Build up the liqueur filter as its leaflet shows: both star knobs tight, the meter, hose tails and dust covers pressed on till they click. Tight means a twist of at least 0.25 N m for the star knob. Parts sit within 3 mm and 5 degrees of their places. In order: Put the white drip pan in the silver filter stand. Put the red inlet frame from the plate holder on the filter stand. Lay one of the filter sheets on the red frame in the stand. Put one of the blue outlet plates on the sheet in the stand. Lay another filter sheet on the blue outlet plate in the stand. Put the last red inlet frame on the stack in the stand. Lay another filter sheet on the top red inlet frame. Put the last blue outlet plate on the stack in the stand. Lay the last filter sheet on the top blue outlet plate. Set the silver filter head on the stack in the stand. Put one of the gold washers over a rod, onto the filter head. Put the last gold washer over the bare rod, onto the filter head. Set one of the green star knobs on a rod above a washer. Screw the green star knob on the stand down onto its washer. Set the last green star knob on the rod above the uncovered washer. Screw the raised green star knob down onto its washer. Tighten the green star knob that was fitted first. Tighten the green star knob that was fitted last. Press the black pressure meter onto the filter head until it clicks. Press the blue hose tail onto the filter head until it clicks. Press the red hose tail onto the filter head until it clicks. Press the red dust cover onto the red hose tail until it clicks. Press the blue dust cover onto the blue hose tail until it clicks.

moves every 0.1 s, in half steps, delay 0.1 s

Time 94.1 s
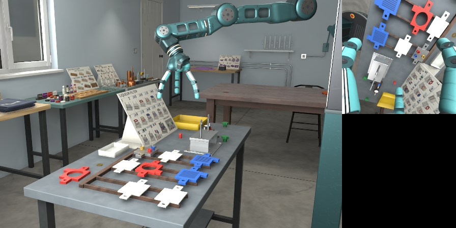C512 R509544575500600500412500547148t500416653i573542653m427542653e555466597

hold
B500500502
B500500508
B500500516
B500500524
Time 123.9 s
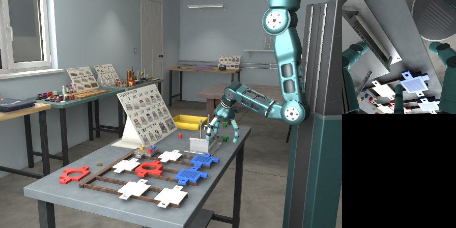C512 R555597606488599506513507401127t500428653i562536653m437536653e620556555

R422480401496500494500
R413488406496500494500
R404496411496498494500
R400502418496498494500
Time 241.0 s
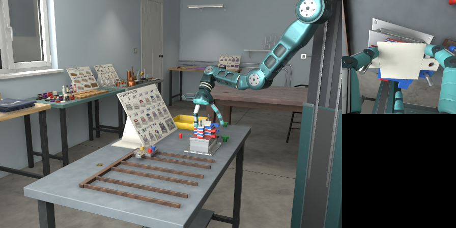C512 R540587635500600499561501579120t500450655i552530653m418547648e597531602

R501490504
hold
hold
R501498504
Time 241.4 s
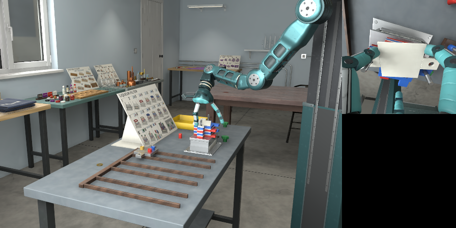C512 R540586635501600500561500579120t500451655i552530653m418547648e597531602

hold
hold
R503500503500500503500
R503502503498500504500
R501504501498500504500
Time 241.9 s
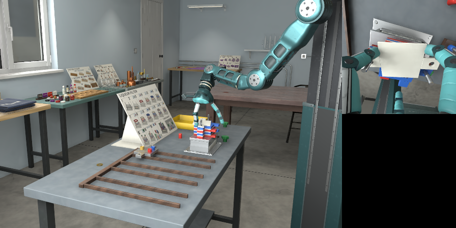C512 R540587634499600500561501579119t500451655i553530653m418547648e597531601

R501506501498498504500
R503506500498498504500
R503506500497500503500
hold
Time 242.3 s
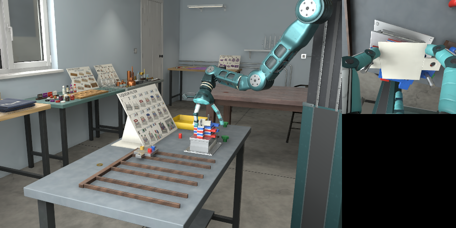C512 R540588634496600498561504579119t500452655i553531653m418547648e598532601

hold
hold
R500500500
R499500499
R499498499
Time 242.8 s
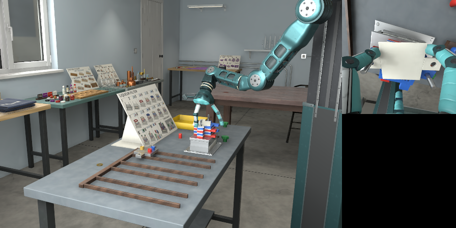C512 R540588634496600497561504579119t500453655i554531653m418547648e598532601

R499496499
R500494500
R500492500
R500490500
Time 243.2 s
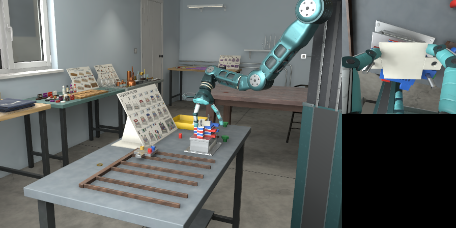C512 R540587634496600498561504579119t500454655i555532653m418547648e598532601

R501492501
R501496501
hold
R500498500
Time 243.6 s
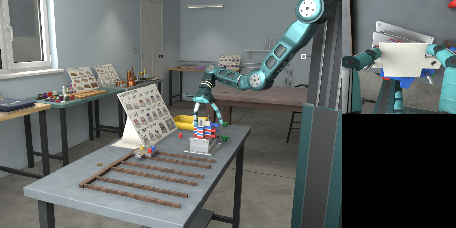C512 R540586634496600498561504579119t500454655i555532653m418547648e598532601

hold
hold
R501500501497500497500
R500502500496500493500
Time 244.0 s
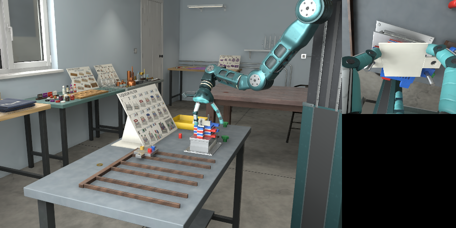C512 R540586634496600498561504579119t500454655i555532653m418547648e598532601

R499502501495500491500
R499502501495500491500
R499502501496500493500
R499502501497500491500
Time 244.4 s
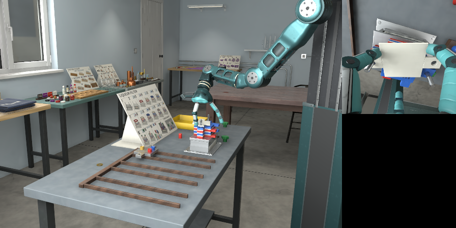C512 R540586634502600494561503579119t500454655i555532653m418547648e595529604

R499502501496500490500
R499504501496500493500
hold
R501500501499500499500
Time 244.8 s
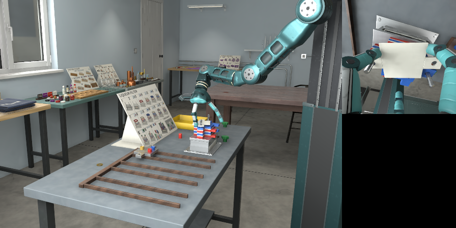C512 R539587634508599491561502579119t500454655i555532653m418547648e592525606

hold
hold
Rm505497503
Rt500517496m507496503
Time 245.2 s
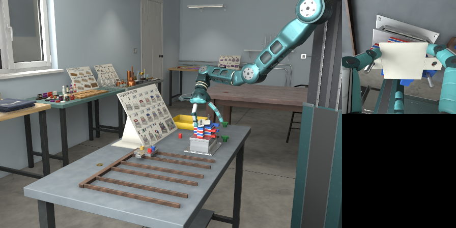C512 R539587634509599491561502579119t500454655i555532653m418547648e592525606

Rt500516497m516491507
Rt500515497m516491507
Rm516491506
Rt500514497m517490504
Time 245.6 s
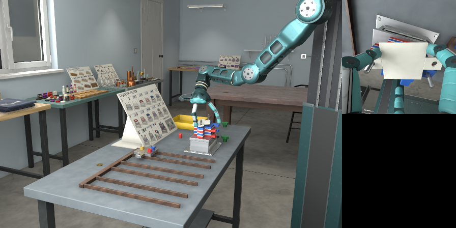C512 R539587634509599491561502579109t500454655i555532653m431540654e592525606

Rm517490503
Rm517490502
Rm517490501
hold
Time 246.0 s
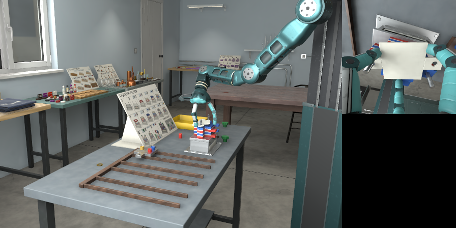C512 R540587634509599491561502579095t500454655i555532653m450529659e592525606

hold
Rm517490498
Rt500515497m517490499
Rm515491499
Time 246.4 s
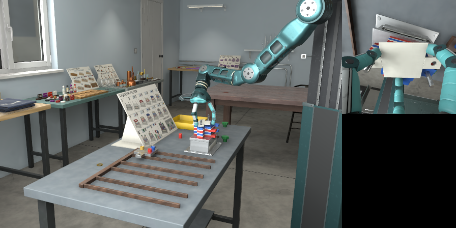C512 R540587634509599491562501579091t500453655i555532653m456525659e592525606

Rt500516496
hold
hold
hold
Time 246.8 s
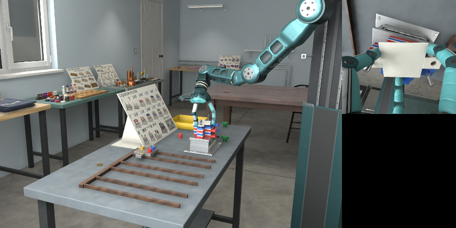C512 R540587634509599491562501578090t500453654i555532653m456525659e592525606

hold
hold
R496502501499498499500
R496502501499498496500
R494500500500498494500
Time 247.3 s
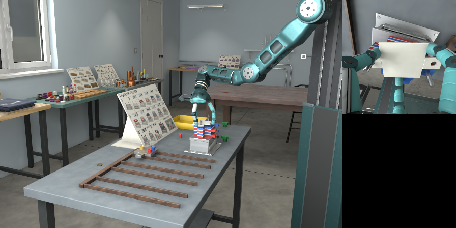C512 R540587634512599491562500579090t500453654i555532653m456525659e591524607

R494500500500498494500
hold
hold
hold
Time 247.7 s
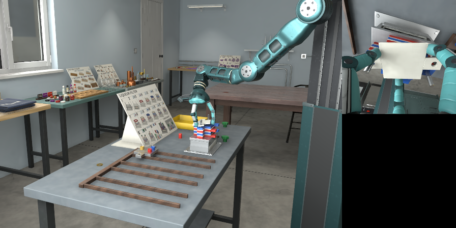C512 R540587634514599491562498579090t500454654i555532653m456525659e589523607

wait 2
R496498501500496497500
R496498501499496493500
R496498501499498493500
R497498500499498493500
